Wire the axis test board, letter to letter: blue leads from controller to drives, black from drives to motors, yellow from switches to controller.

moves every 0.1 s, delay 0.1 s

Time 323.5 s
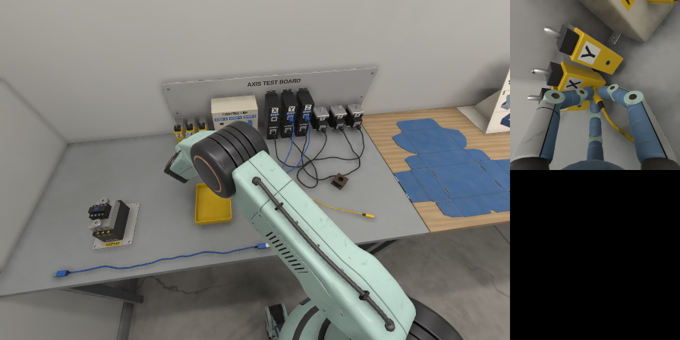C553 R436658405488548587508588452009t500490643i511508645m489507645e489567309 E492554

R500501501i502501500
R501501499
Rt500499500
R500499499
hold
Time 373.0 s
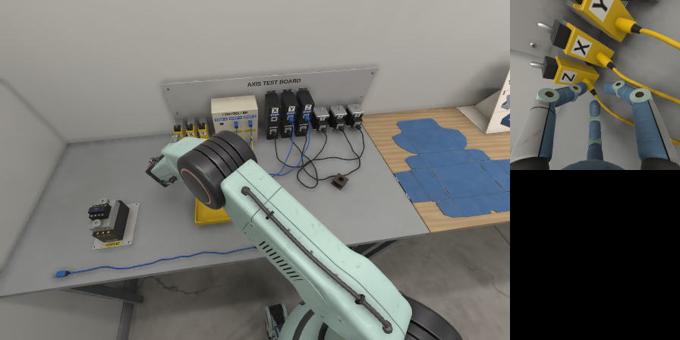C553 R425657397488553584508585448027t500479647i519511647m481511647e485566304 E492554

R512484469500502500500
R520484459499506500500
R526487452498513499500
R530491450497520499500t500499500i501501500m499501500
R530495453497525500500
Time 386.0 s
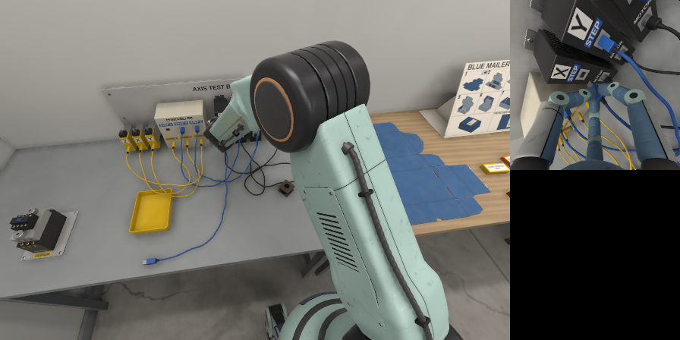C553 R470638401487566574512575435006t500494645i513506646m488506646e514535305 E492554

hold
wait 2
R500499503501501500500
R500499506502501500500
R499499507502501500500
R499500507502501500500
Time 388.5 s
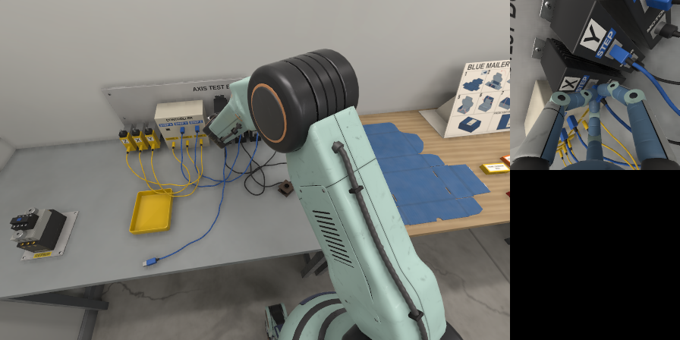C553 R469637408488563577511577438004t500496643i513505645m489505645e513538308 E492554

R499501506i461486466
R500500505t500513492
R500500504t500510494i470486476m532487475
R500501503t500503498i488496494m512495494
R500501502t500499500i501500500m499500500
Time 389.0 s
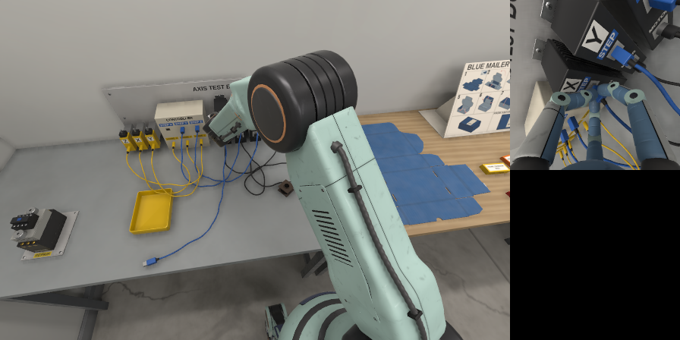C553 R469638409488563576511577438005t500496643i513506645m489506646e513538308 E492554

R500500501t500497500i502501500m498501500
R500501500t500495500i504502500m496502500
R500501499t500487502i505504500m495504500
R500501498t500488502i505505500m495504500
Rt500491502i501502501m498502500
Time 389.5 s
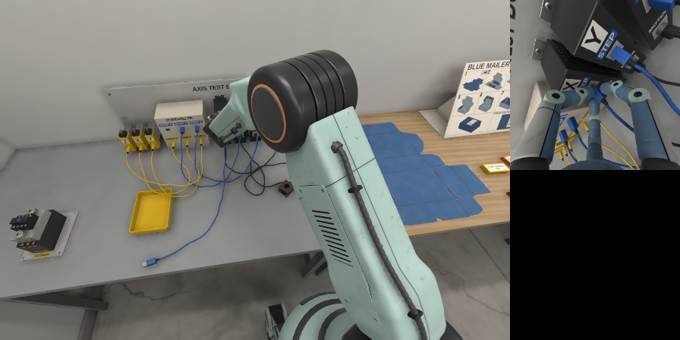C553 R469638408488563577511578438022t500485645i519510646m483509646e513538308 E492554

Ri498500501
Rt500498501m501500501
hold
hold
hold
R502502497505500501500
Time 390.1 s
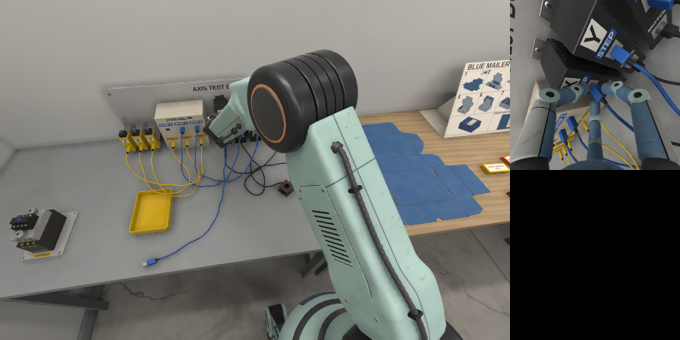C553 R469638408488563577511578438024t500480646i517510647m483510647e513538308 E492554

R503503495511500502500
R501504494513500502500
R501504494513500502500
R501504494514500503500
R501504494514500503500
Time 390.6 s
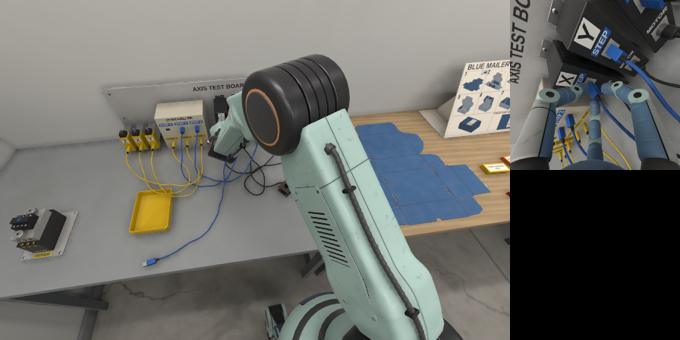C553 R470639405486546588508589455023t500480646i517510647m483510647e510541309 E492554

R501505494513500502500
R501504494512500502500
R501502496508500502500
hold
hold
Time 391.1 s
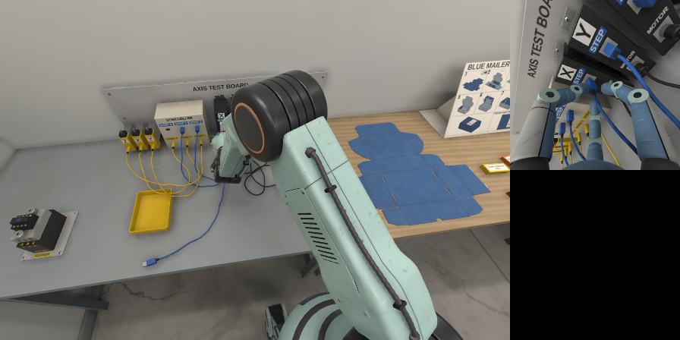C553 R471640403484528595504596473023t500480646i517510647m483510647e507546311 E492554

Rt500504500i496498500m505497499
hold
Rt500504500i496498500m505497500
R500500500t500504500i496497500m504498500
Rt500504500i496497500m504498500
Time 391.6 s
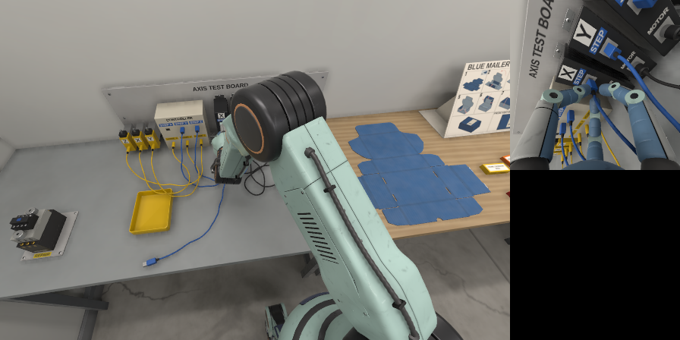C553 R471640403484527595504596473013t500485646i513507647m488507647e507547311 E492554

Rt500504500i496497500m504497500
Rt500504500i495498500m504497500
Rt500504500i495498500m504497500
Rt500499500i495498500m500500499
Rt500504498i494496496m507496496
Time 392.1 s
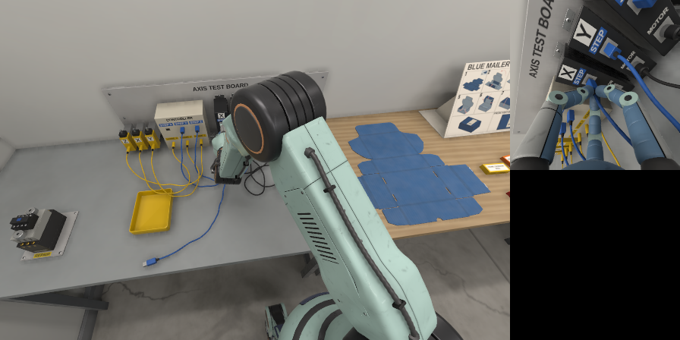C553 R471640403484527595504596473004t500489647i508505648m491505648e507546311 E492554

Rt500513493i483490488m518489488
Rt500518490i479488483m524487484
Rt500517490i478488483m524487483
Rt500516492i479488485m522488485
hold
hold
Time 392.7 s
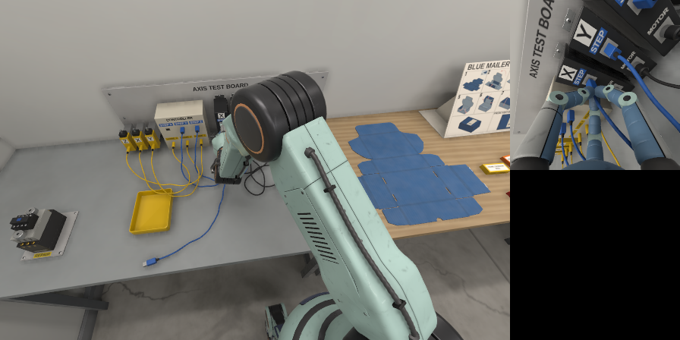C553 R471640403484527595504596473001t500492646i507504647m492505647e507547311 E492554

Rt500515491
R499501501500501500500i479488484
R499501501501502500500
R499500502t500516490i478487483m524486483
R499500504t500518488i475486480m526485480
R499500506t500520487i473484477m528484477
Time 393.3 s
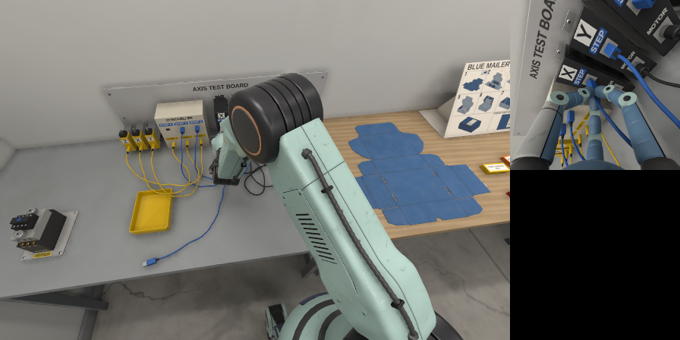C553 R470640403486526595504596474001t500492646i507504647m492505647e506547311 E492554

R499500508t500521486i472484476m529483476
R499500509
R499500510
R499500510
R499499510
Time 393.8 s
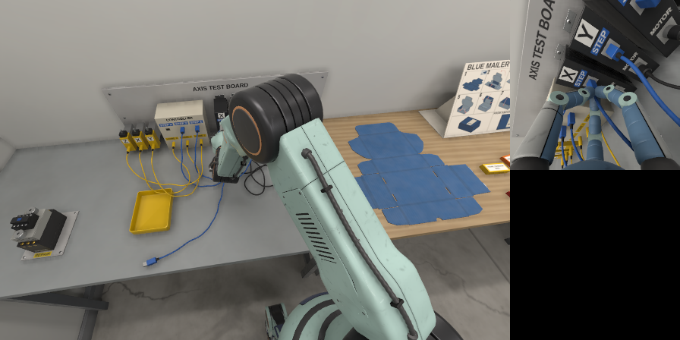C553 R470640405486527595504596474001t500492645i507504647m492505646e506548312 E492554

R499499512500500500500
R499499514
hold
hold
R499500510t500517489i475485480m526485480
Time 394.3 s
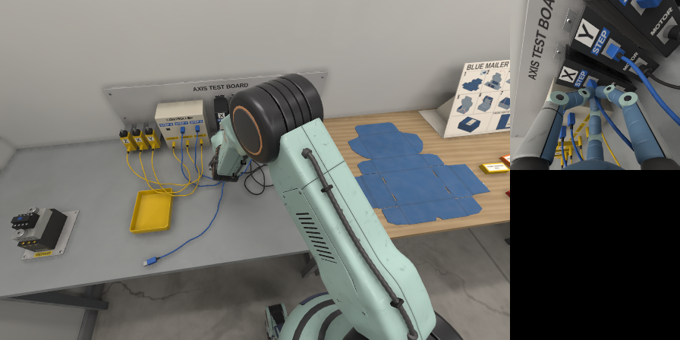C553 R470640406486527595504596473001t500492645i507505646m492505646e506548312 E492554

R500500507t500504496i489493491m512493491
R500500504t500490501i507504499m494503499
R501500501t500484502i513507501m488506501
R501499498t500482503i515508502m486507502
R501500495t500489501i511506501m490505501
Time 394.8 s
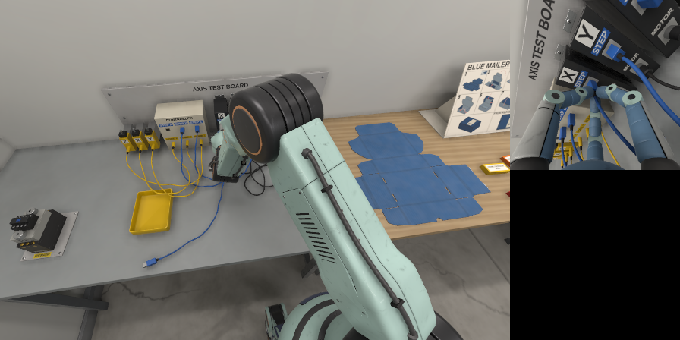C553 R470640404486527595504596473019t500481646i514508646m485509646e506547311 E492554

R501499495t500497500i504502500m496502500
R501497494t500501500
R501492489m501500500
R501487481499500499500
R498486467497497496500
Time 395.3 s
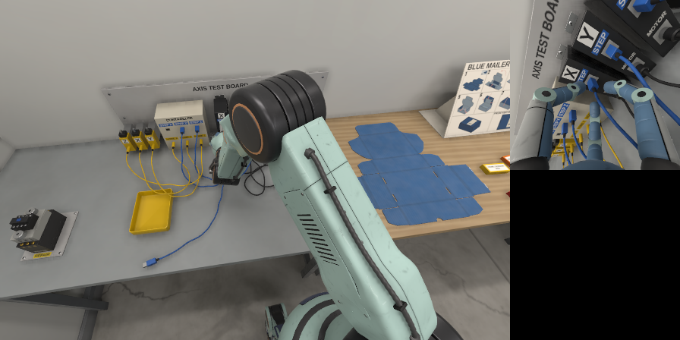C553 R471637400486527595504596473032t500476647i521512646m479512646e507543307 E492554

R494488456494493493500
R491493452490490487500
R489498454487489482500t500501500
R488502459486487480500t500507498i493496497m507496497
R488503464486485481500t500502500i498499500m501499500
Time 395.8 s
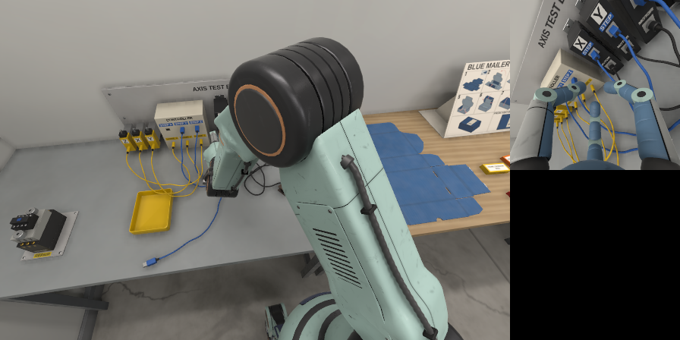C553 R466634376480546586530587461031t500477647i521512646m480512646e510527293 E492554

R489503467486483482500t500508497i490494496m510494496
R489503467486481483500t500498501i502501502m498501502
R489504468486480486500
R489505468486479488500m495503502
R489505468487477491500
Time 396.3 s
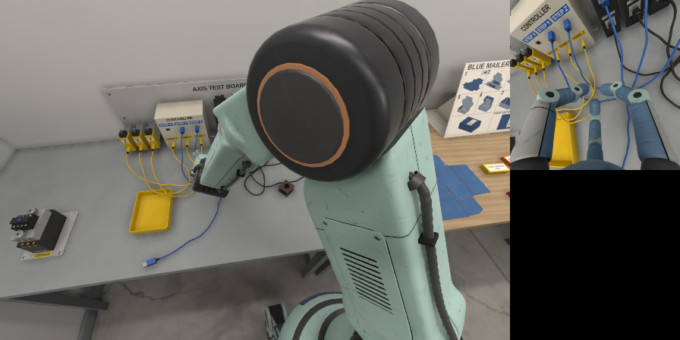C553 R460637357473573563568561459025t500479646i518510646m483510646e516519285 E492554

R489505468487475494500
R490505469488475497500
R490506469488475499500
R491506471490477501500
R491504475492479503500
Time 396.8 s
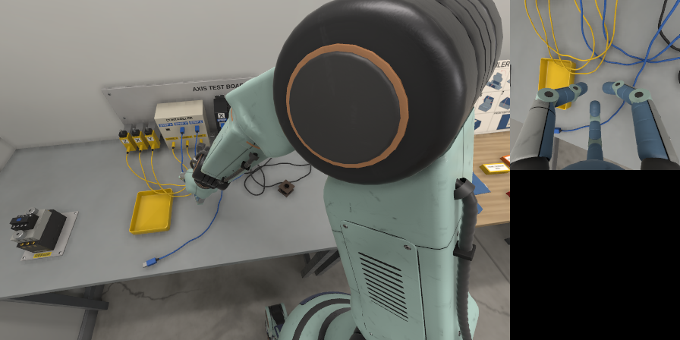C553 R453640338458586529587547484027t500478647i519511647m481511646e519517285 E492554

R491505474493479506500
R491507471493477508500
R489508467492475511500
R488509464493476513500
R486512460494478514500
